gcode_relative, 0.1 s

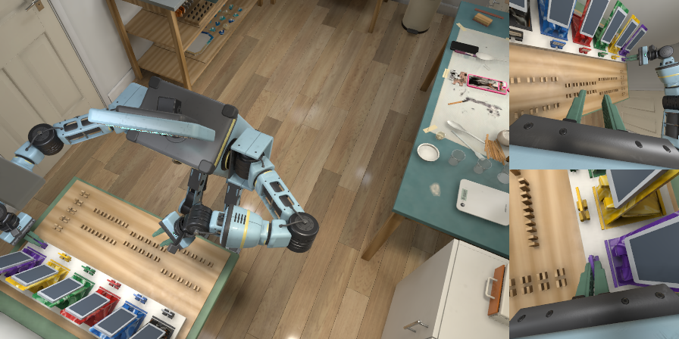R 620 -378 61, 1 42 -91, 100 0 1, 4. L 442 110 247, 33 -64 -69, -29 -77 57, 30. Base. Camera 689 594 1417, -46 -24 -86, -44 90 -1

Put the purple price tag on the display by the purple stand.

T1 G91 G1 X0.0 Y0.0 Z0.0 A0.0 B0.0 C0.0 S0.0
